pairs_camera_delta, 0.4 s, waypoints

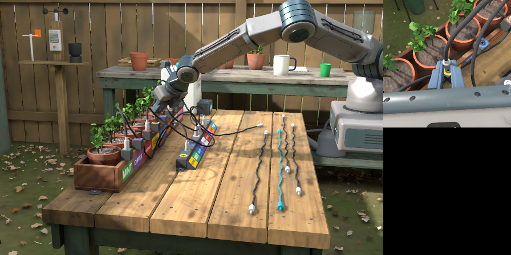R -119 -59 1566, -50 55 67, 72 -18 67, 12. Base. Camera 487, 1 -97 -25

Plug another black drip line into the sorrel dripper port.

position x=+2 y=+17 z=+4 rotation rx=+0.0 ry=+0.0 rz=-0.1 grip=-11 | base forward=+0 left=+0 turn_left=+0.0
